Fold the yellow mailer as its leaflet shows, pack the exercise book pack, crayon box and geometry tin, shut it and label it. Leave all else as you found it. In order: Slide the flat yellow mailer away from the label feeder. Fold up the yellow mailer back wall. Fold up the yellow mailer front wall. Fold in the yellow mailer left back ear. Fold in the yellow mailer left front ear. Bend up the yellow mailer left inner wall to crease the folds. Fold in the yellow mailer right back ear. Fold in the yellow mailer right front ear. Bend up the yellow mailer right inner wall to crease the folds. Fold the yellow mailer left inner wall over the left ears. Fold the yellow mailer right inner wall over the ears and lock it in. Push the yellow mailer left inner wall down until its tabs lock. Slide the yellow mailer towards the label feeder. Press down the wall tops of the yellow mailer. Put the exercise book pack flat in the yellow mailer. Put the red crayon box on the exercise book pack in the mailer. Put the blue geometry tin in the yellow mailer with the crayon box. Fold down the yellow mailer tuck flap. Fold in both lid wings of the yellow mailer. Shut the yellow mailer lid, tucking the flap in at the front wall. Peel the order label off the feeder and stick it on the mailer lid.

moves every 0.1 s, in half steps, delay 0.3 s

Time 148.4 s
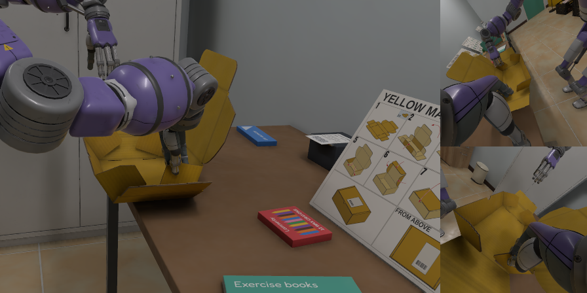C518 R484583475512599505462500592000t515539624i521550626m503551623r487551621e445535394 L424552561495600508447491584096t515510623i521397625m504394625r487393622e344506588

L482628531456482462500t499500500m500501500
L484632517463484467500
L485602505472490476500e501608462
L493548499t500501500e501560475
hold
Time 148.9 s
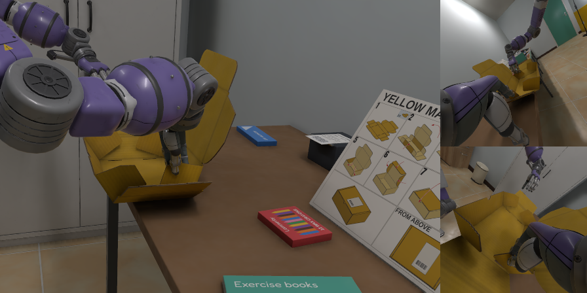C518 R484583475512599505462500592000t515539624i521550626m503551623r487551621e445535394 L422577569528590468441543568089t515505624i521404627m504399626r487399622e334508585

hold
L502502499
L504510491
L511510478501500502500t500498500i500495498m500502500r500502500e499520489
L533476450508508507500i500497498
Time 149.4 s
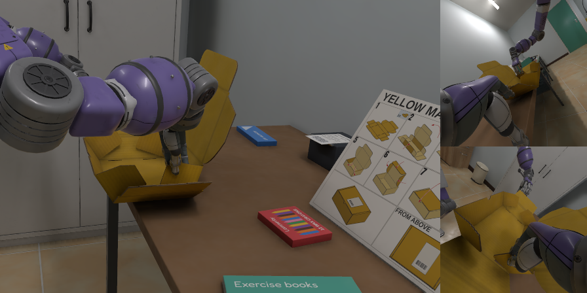C518 R484583475512599505462500592000t515539624i521550626m503551623r487551621e445535394 L421586569536585461443553562090t515507624i521404627m504400625r487399622e334523580

L551440424517516516500t500496500i500497498m500504500r500503500
L561424422526524520500i500497498
L557436431529526521500t500496500i500499498m500504500r500504500
L558450434531526520500t500495501i500497499m500501500r500503500
R499508498501502497500 L561462431532526519500t501483501i500502500m500504500r500503500
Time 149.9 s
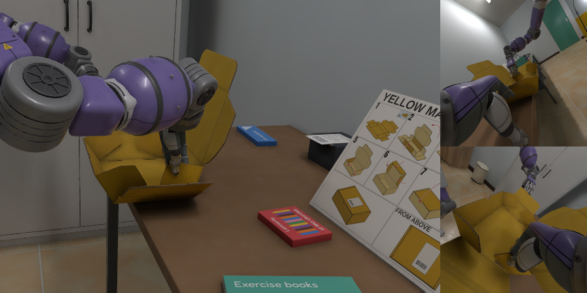C518 R484583475512599505462500592000t515539624i521550626m503551623r487551621e445535394 L426582560529589464444546569086t515504624i521405627m504402625r487402622e336522581

R491514496504504487500 L551476442528520515500t501470499i500511502m500509500r500502500
R482522491510506475500i497471483m502493497 L537488459519514511500t503459493i500522502m500513499
R477530489513506469500 L521496476513508507500t500514499i500501498m500497500
R477530489513502469500 L513498486508506503500t499522501i500497497m500497500r500505500
R486522494508500480500 L516500483508506503500t498528501i500491497m500492500r500502500
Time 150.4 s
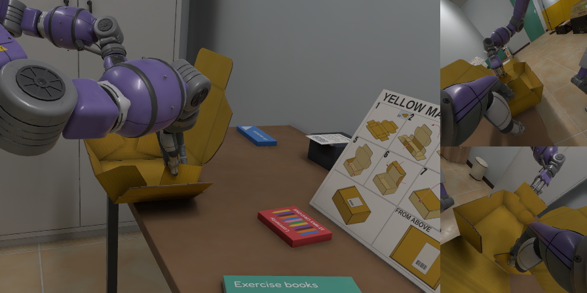C518 R483584474519598507463500593000t515539624i521550626m503551623r487551621e444535392 L441570542506599488457514589052t516479625i521411628m504413625r487406622e356522582

R496512497503500492500m500494497 L522500473509508504500t499507499i500500499m500499500r500504500
L529508456512508505500t500502500i501500500m499498500r500502500
R499508498 L533516441509508504500t500496500i500503500m499502500r500503500
L529524438505504502500t500494500i500503500r500503500e549518477
L524526445503502501500t501486500i500507500m500502500r500505500
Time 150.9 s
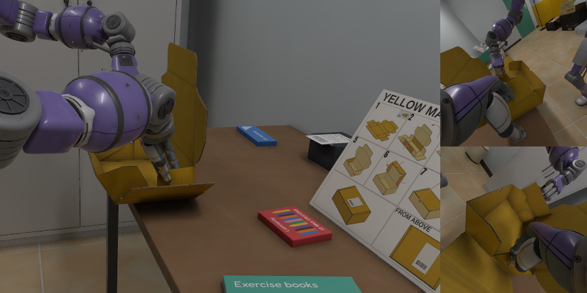C518 R480587473537592514465500594000t515539624i521550626m505551624r487551621e436538382 L445570536502600496463504593068t515495624i521412625m505412625r487411622e366525580

L514528466t502473496i499512499m500507499
L505526484t500501500i500497500m500500501r500503500
L500522496i500492501
Li500488501m500494502
Li500488501
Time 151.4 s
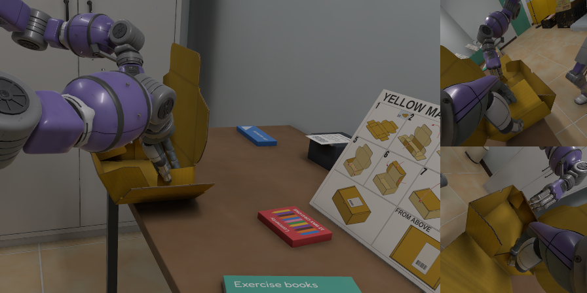C518 R480587473537592514465500594000t515539624i521550626m505551624r487551621e436538382 L451575524500600500465500594035t516474623i521426624m504422624r488416622e377529575

Li500488500m500495501
Rt504530486i498477488m500496498 Li500488500m500495501
Rt501511497i499492497m500499500r500499500 Lm500494501
Rt500499500i500501500m500501500r500501500 Li500490500
Rt500499500m500501500r500502500 Li500490501
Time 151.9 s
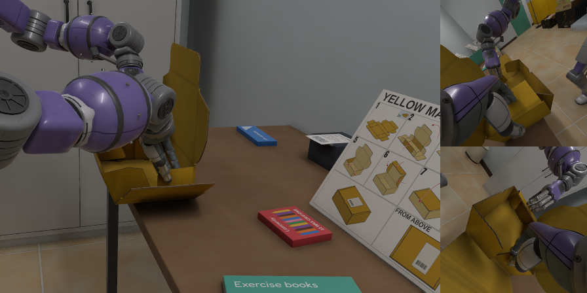C518 R480587473537592514465500594000t515539624i521550626m505551624r487551621e436538382 L451576524501600500465501594054t515489624i521421625m504420625r488417622e377530575

Rt501499500i500502500m500502500r500502500 Lm500495501
Rt501499499i500502500m500503500r500503500
Rt501496499i500507499m500506500r500507500 Li501495500
Rt500490500i500513500m500510501r500509500 Li501497500
Rt500492501i500511500r500510501 Lm500499501
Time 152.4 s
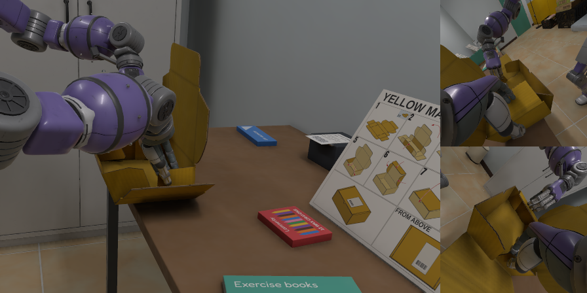C518 R480588473537592513465500594002t515536624i521553626m505553624r487553621e436538382 L451576524501600499465501594059t515489624i521415626m504416626r488417622e377530575

Rt500496501i500506500m499506501 Li500498499
R499494498t500499500i500502500m499504500r500504500 Li500499499m499500500
R486460494t500494500i500507500m499508500r500508500
R476424483501500502500t500488500i500512500m500512500r500512500 Li500501500
R492412457508504507500t500484500i500516500m500516500r500513500 Li500502501m500500501
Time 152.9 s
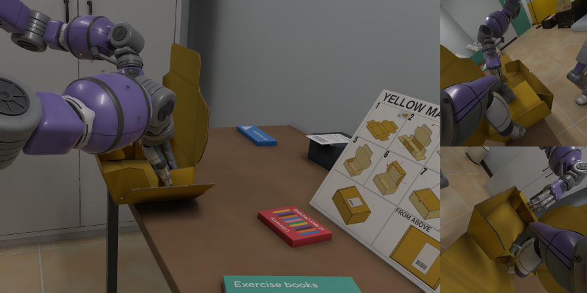C518 R480588473537592513465500594022t515527625i521565625m504564625r487565622e436538382 L451576524501600499465501594059t515489624i521413625m504416626r488417622e377530575

R516422429514508515500t500483500i500517500m500517500r500515500
R531436406519510520500t500482500i500517500m500517500r500517500 Li501503500
R532450396520510521500t500482500i500517500m500517500r500519500 Li501504500
R531466390520512521500i500512500m500513500 Li500504500
R528484387520512521500m500507500r500508500 Li500504500
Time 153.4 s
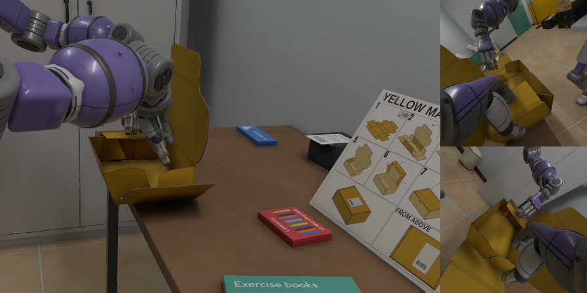C518 R478570463531593519469492595062t515508625i521585626m504585625r487583622e434529372 L451576524501600499465501594058t515489624i521414626m504417626r488417622e377530574

R524506384523512522500 Li500504500
R517526384523514524500 Li500504500
R505552394524514526500 Lm500501500
R491574412524514526500e472532498
R474594441524514526500e473552509
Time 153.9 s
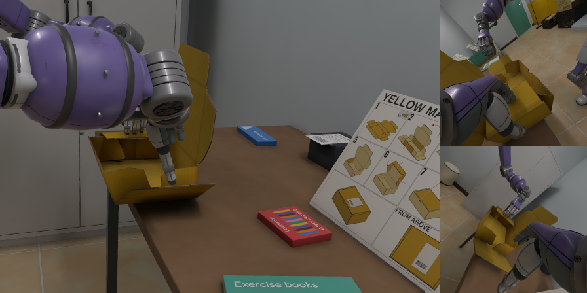C518 R484565434516592535482468593092t515493625i521600626m504600625r487601622e425515357 L451576524501600499465501594056t515489624i521418625m504417625r488417622e377530574

R464600465521514523500
R471566488512508514500
R487526497 Li499500500
hold
hold
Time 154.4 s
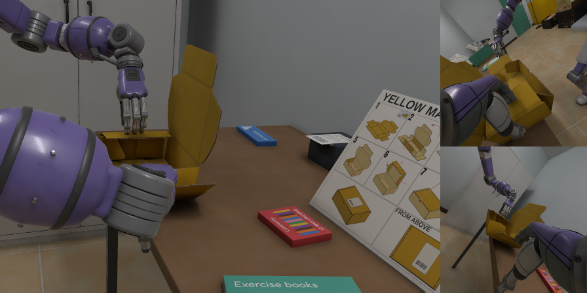C518 R479582418504586552501448586092t515493625i521600626m504600625r487601622e417524357 L451576524501600499465501594056t515489624i521419625m504418625r488417622e377530574

R497512508
R494516519498498501500t500502500i500498500m500498500r500498500
R490484555489492501500t500504501m500499500 Li500499500
R488440587477484498500t500514502i500493501m500495500r500496500 Lm501501500
R492424598467478497500t500503500i500498500m500497500
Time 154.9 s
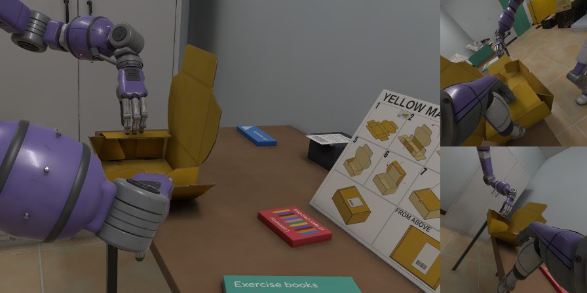C518 R477587419502585553503447585092t515493625i521600626m504600625r487601622e416527358 L451576524501600499465501594056t515489624i521419625m504417625r488417622e377530574

R494440593463474499500t500507501i500496501m501497501r500496500
R498458593461472498500t500519500i500489501m501493501 Li500495501m500498501
R501464589463474494500t501527499i500485501m500492500r500496500 L500510500i500494501
R500476574470480493500t502533495i500481499m500490499 L504516495i500493501m500497501
R500486558477484494500t502526492i500483497m500490498 L508524489i500492501
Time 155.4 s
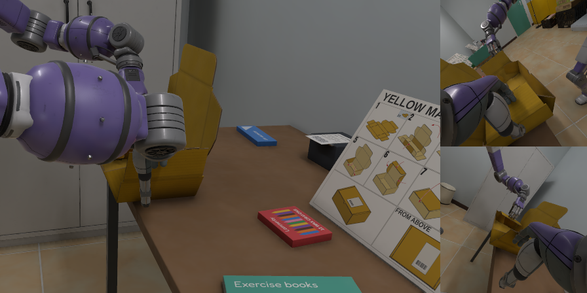C518 R475574439495595531487469594076t515503626i521594627m504595626r487596622e424521359 L451576524501600500465501594053t515489624i521422625m505420625r488417622e377530575

R501496533487490496500t499480499i500507498m500499500r500493500 L507530492i499491501m499496501
R501500520492494497500t498481502i500502499m500491500r500483500 L503530496i499491500
R499500521492494497500t498478502i500507500m500497501r500490500 Li499490500
R498502535489492497500 Li499491500
R492508551488492495500t500490500i500508500m500508500r500507500e526510543 Li500498500m500496501
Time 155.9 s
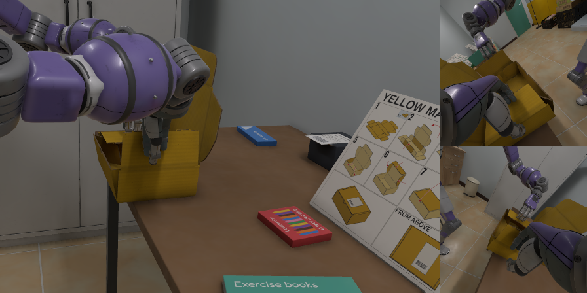C518 R475570454497600509472491595039t516526623i521578625m504582625r487588622e438525372 L452578523501600499465501594054t515489624i521421626m504418625r488417622e378531573

R485516564489492497500t500498500i500502500m500504500r500501500e525514550 Li501504500
R481522564t500496500i500504500m500507500r500504500e519520546 Li501505500m499495502
R481526555t500500501i500501500m500506500r500500499 Li501505500
R490526530i500502500m500506500 Li500506500m499494503
R498526510t500502500m500502500r500498500 L497514504i500506500
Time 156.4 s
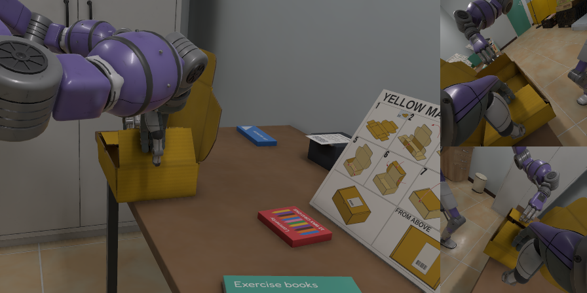C518 R473572465500600500465500594055t515511624i521583625m504579625r487583622e443527381 L452579522501600499465501594058t515489624i521413626m504419624r488417622e378531573

R499534503m499501501 Li500506500m499493503
R498540505 Li500505499
R498532505
Rm500501501 Lm499492502
Ri500499500m500501501 Li500499500m499493502
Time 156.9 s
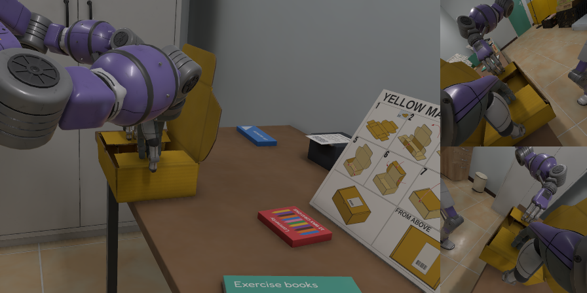C518 R471578470500600500465500594056t515511624i521582625m504583625r487583622e444531387 L452579522501600499465502594056t515489624i521417626m504419625r488417622e378532573

Li500497501
hold
Li500498501
Li500498500
hold
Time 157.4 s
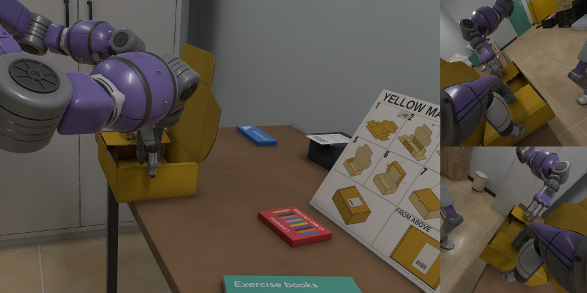C518 R471581471500600500465500594056t515512624i521582625m504583625r487583622e444533388 L452579522501600499465501594056t515489624i521419625m504418625r488417622e378532573

hold
Rm501500501
hold
R502506499t500503500i500497500m500497500r500497500 Li500501500
R503516510500498500500t500505500m500498499
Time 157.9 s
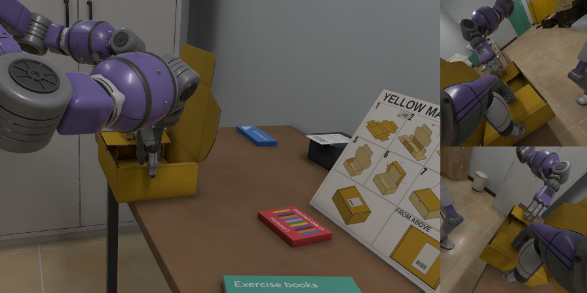C518 R471581471500600500465500594056t515512624i521582625m504583625r487583622e444533388 L452579522501600499465501594057t515489624i521417625m504417625r488417622e378532573

R503528519500494500500t501515499i500492500m500495499r500495500
R507534519t502527495i500485498m500492499
R512536510t502530492i500482497m500489499r500495500
R510534502t501519495i499488498m500493499r500495500
R504532503t501522493i499488498m500492499r500492500
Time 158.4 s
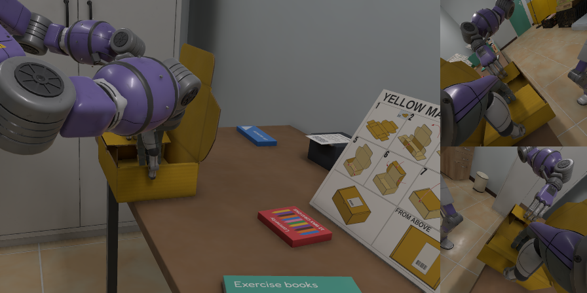C518 R471584474500600501463499593041t516522624i521577625m504579625r487578622e444534390 L452579522501600499465501594056t515489624i521418625m504417625r488417622e378532573

R499530503t501520494i499489498m500493499r500492500
R499528503500500500500t501521493i500491498m500494499r500494500
R500522500t502522492
R502518495t502525491i500490498m500496500r500497500 Lm500494502
R503512492t502525490i500488496m500495499r500497500
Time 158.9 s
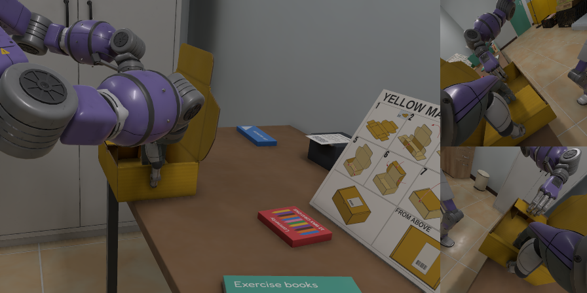C518 R473590474500600500463500593017t516532622i520563623m504565623r487568622e444537393 L452579522501600499465501594056t515489624i521418625m504418625r488417622e378532573

R502508490t502525490i499486496
R502504490t502527488i499482494m500491497r501494498
R503500492t503527488i499482494m500491497r501493498
R504496494t503527488i500481494m501490497
R502494495t504529487i500481493m501490497
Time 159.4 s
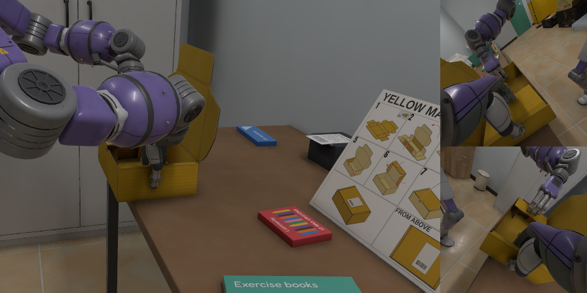C518 R474591473500600500463500593015t516535622i521564624m504565624r487565622e443537392 L452579523501600499465501594057t515489624i521418625m504417625r488417622e378532573

R501492497t503529486i500481493m500491497r500496499
R500492500t503528486i499481493m500492498r500497499
Rt503529485i498480492m500491497r500496499
Rt504531483i498479490m501490496
R503504501t505533482i501477490m501489496
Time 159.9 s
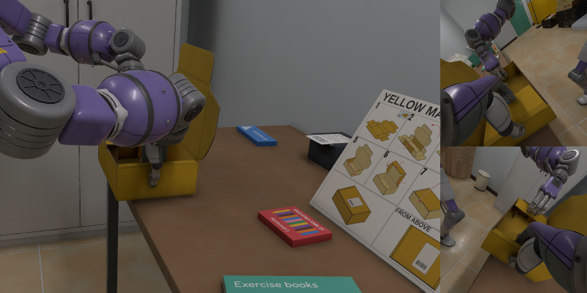C518 R474590472500600500463500593004t516540621i521559623m504560623r488560621e443536391 L452579522501600499465501594056t515489624i521418625m504418625r488417622e378532573

R503510501
R500514500
R500514500
R502516499
Lm500496501
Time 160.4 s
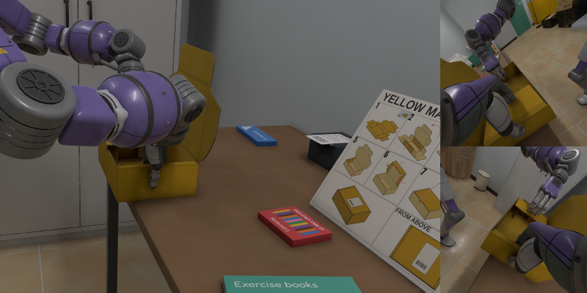C518 R474590472500600500462500593003t516540622i519557624m505558624r488559621e443536392 L452579522501600499465501594057t515489624i521418625m504417626r488417622e378532573

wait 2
Rt502518492i501489496m500495498r500498500 Lm500497501
Rt500499500i500499500m500499500r500499500
Ri500501500m500501500r500501500
Rt500499500i499502500m500502500r500502500
Rt500499500i499502500m500502500r500503500 Lm500498502
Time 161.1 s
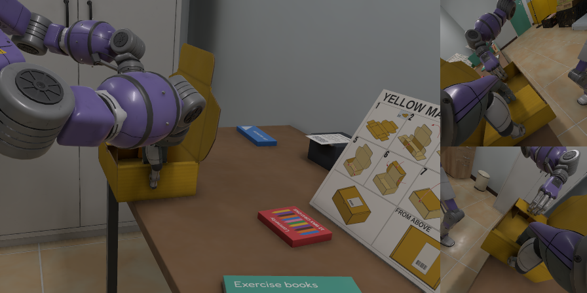C518 R474591472500600501462499593003t516539622i519557624m505558624r488559621e443537392 L452579522501600499465501594057t515489624i521418625m504416625r488417622e378532573

hold
R500494500507500483500m500501500
R501478502518500452500
R498470501529500429500m500499500
R496472500533500420500t500498500i501499500
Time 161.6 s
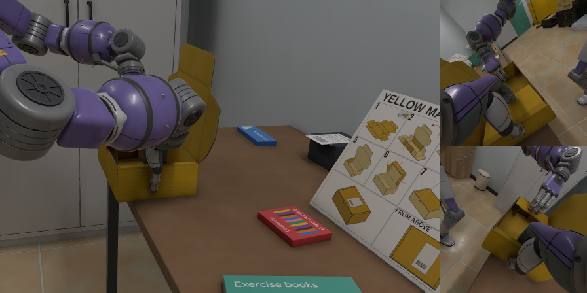C518 R474592472500600500463500593010t516536623i518561625m505561624r488562621e443537392 L452579522501600499465501594057t515489624i521418625m504417625r488417622e378532573

R498480501534500422500
R501484502533500425500t500497501i501500500m500501500 Lm500498501
R501490502525498443500t499500502i502497501m499497501r500496501
hold
R503500501504500491500t499503500i501495500r500495500
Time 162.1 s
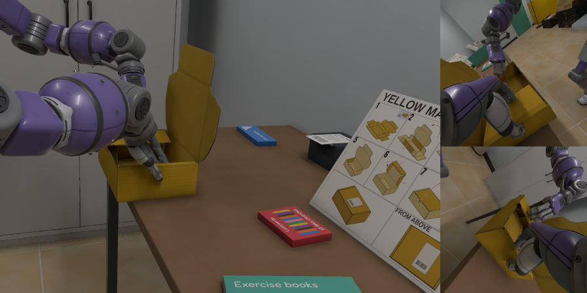C518 R476586473555581521463500593011t516535623i519560625m505560624r488562621e430537375 L452579522501600499465501594056t515489624i521418625m504417626r488417622e378532573

R503502501t500506500i500493500m500495500r500494500
Rt500502500i500498500m500495500r500494500
Rt500504498i500496498m500499499r500495500 Lm499499501
Rt501513495i499492496m500498498
Rt502520492i499488495m500495497
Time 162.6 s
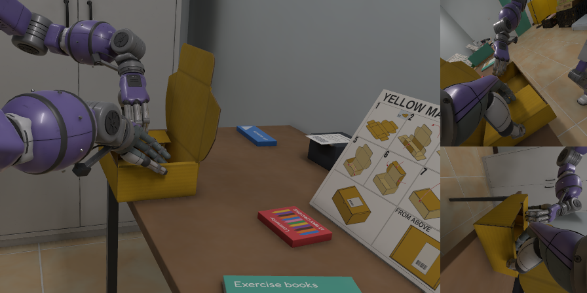C518 R476583474573561530463499593007t515535625i521557626m504557626r488556622e422539371 L452579522501600499465501594057t515489624i521418625m504417625r488417622e378532573

Rt503521492i499486495m500494497
hold
R500506500 Li500499500
R500516500i499486494m501494497
R500526500
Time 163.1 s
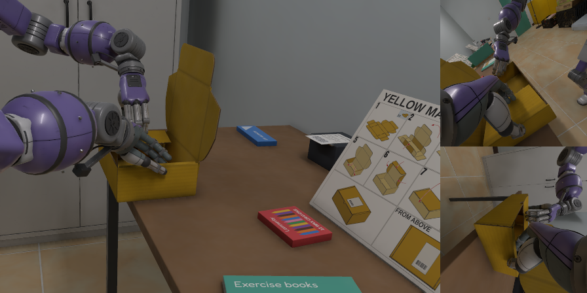C518 R476583473573561530463499593004t515537624i521556626m504557625r488551622e422539371 L452579522501600499465501594056t515489624i521418625m504417625r488417622e378532573

R502534499 Lm500500502
R502534499496500502500
Lm501500502
R501522497
R501514497
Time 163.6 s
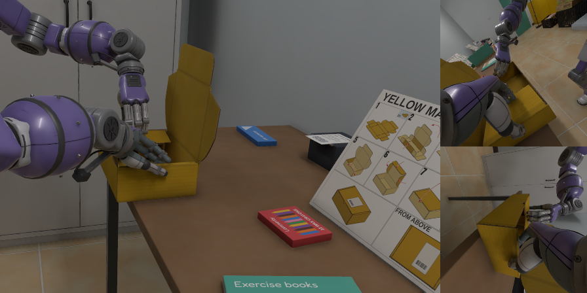C518 R476585474574560531463499593004t512537624i521555625m504556624r487551622e421540372 L452579522501600499465501594057t515489624i521417625m503417625r488417622e378532573

R502510499 Lm501499501
R502510499
hold
hold
L492498515502496504500
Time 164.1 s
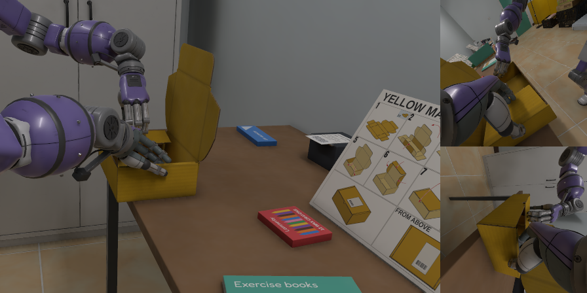C518 R476585474574560530463500593004t512537624i521555625m504556625r488551622e421540372 L452579522502600499465502594057t515489624i521417625m504418626r488417622e378532573

L486484525502494504500m500500501
L489478522m500501500
L495484512
L501492502m500501499
L502500499m500501499
L502510499
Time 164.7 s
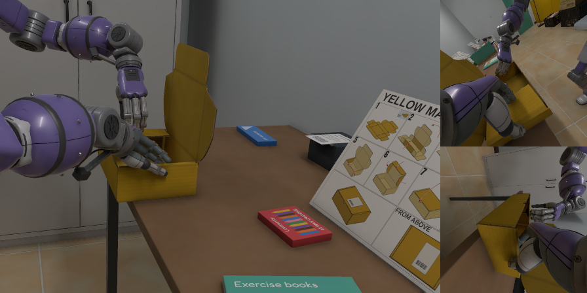C518 R476585474574561530463500593004t512537624i521555625m504556625r488551622e422540372 L450576526501600500463501593057t515489624i521417625m504417626r488417622e376530575

L501522502i500501500
Rt504521492i499487495 L502530499i500501500
L501532497
L501522497
hold
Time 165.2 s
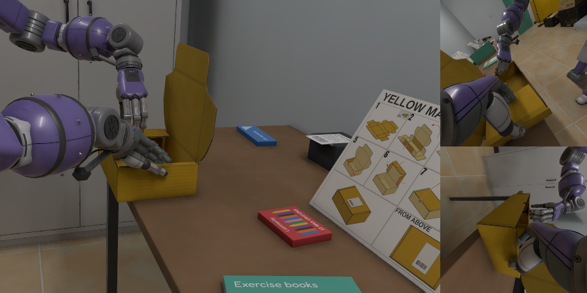C518 R476585474574561530463500593004t512537624i521555625m504556625r488551622e422540372 L450578526500600500463500593056t515489624i521417625m504418625r488417622e376530575

L501508502m500499501
hold
Lm500498501
Lm500498502
L500506500t500497500i500503500m500501501r500503500
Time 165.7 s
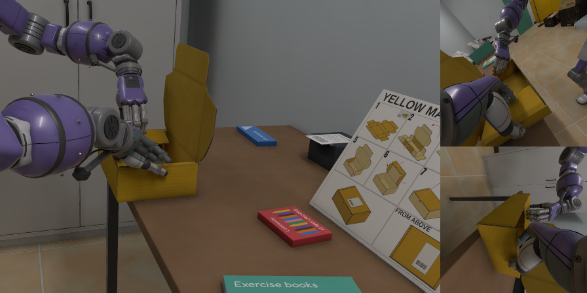C518 R476585474574561530463500593004t512537624i521556626m504556625r487551622e422540372 L451581525501600499463501593056t515489624i521418625m504419624r488417622e375532574

L503510492t500495500m500500501r500504500
L506514486t501483498i500509499m500504500r500504500
L505522488t502470494i500516498m500507499r500505500
L504526495t504459486i499522495m500513497
L505528502t503468490i499515497m500508498
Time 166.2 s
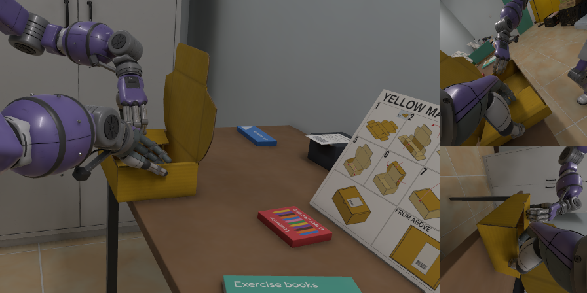C518 R476585474574561530463500593004t512537624i521556626m504556625r487551622e422540372 L451581524501600499463501593052t515487624i521421625m504421625r488420622e376532574

L509530500t501476493i500511498m500508500r500503500
L510534497t500487498i500504500m500502501r500507500
L507536496t499493499i500498501m500499501
L504534498t499497500i500495502m500496501
L501528502t500497499
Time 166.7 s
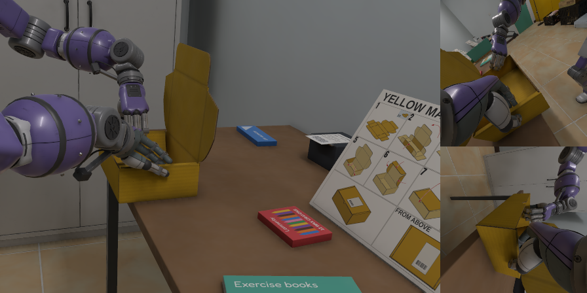C518 R477585473574561529463500593004t511535624i521554625m504555624r488551622e422540371 L452587525500600500463500593019t517469622i521438623m504433623r488426622e377534572

L498516505t500491498i500503499m500499500
L497508508t501485495i500509497m500503499
L496500509t503473489i500517494m500507498
L496494509t504471487i500521493m500509498
L497490508t504469486i499525492m500512497r500502500
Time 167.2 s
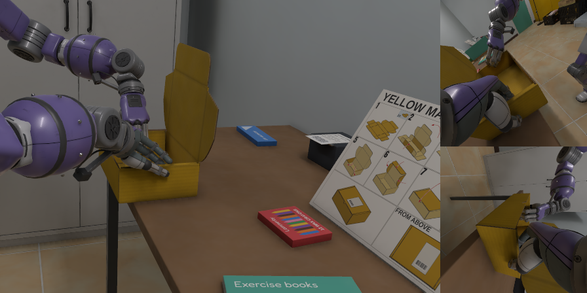C518 R477585473574561529463500593004t511536624i521554625m504555624r488551622e422540371 L452592526500600500463500593024t516469623i521432625m504430624r488431622e377536570

L499488507i499525491m500512497r500505500
L501488506t504469485i499526490m500513496r500506500
Rt506522492i500489496m500496499 L502488504t504469484i500525490m501512496r500506500
L502490499t504471485r500505500
Lt503472486i498520492m500507498r500504500
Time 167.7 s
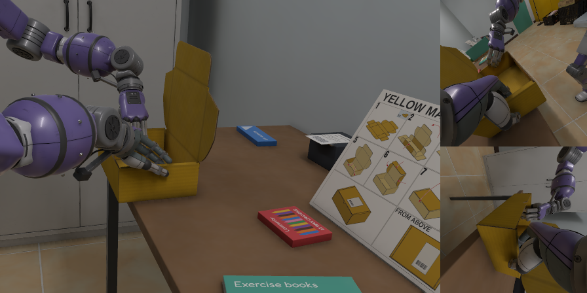C518 R477585473574561530463500593004t511536624i521555625m504555624r488551622e422540372 L451591527500600500463500593012t516463621i521437624m504436624r488434622e375535572

L501496497t502471485i495520491m500508498r500503500
L501498497i496521490
L503504496r501507497
L503512496
L503516496
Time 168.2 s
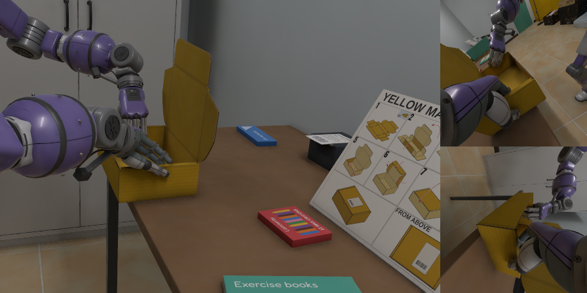C518 R477585473574561529463500593005t512535624i522555626m504555625r488551622e422540371 L451589528500600500463500593003t518459621i522441624m504441624r487440622e375534572

L503514496t504470483i504519491r500504498e502500499
L503510496
hold
hold
Li495519491r500502500
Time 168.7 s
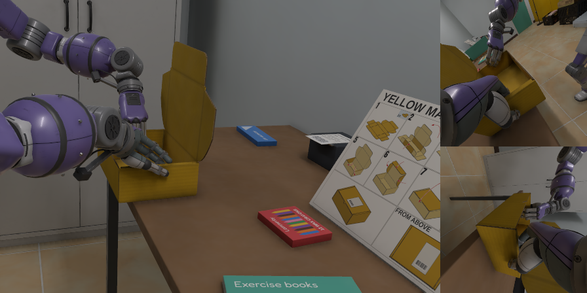C518 R477585474574561530463500593004t511536624i522555626m504556625r487551622e422540372 L451592528500600500463500593003t518460622i522442623m504442623r488442621e375535572

Lt500476489i495516493m500505498
Lt500491497i498505498m500502499r500501500
Lt500501500i501500500m500499500r500500499
Li502499500r500499499
L502500499t500500499i501499500m500499500r500498500
Lm500499500
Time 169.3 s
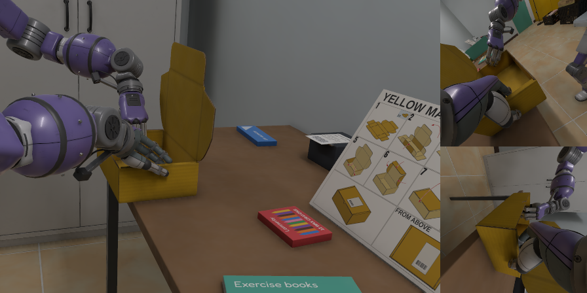C518 R477585474574561530463500593004t511536624i522555626m504556625r487552622e422540372 L451592528500600500463500593005t519462623i523442624m505442624r487442621e375535572

L500498500502498495500r500499500
L497486499515496468500
L495472498527494439500t496505502i498498501m499497502r500496501
Rt507522492i498488495m500495498r500499499 L494468496534496422500t496503501i496497501r500500501
L496474497534500422500t497497500i496500500m500500501r500497501
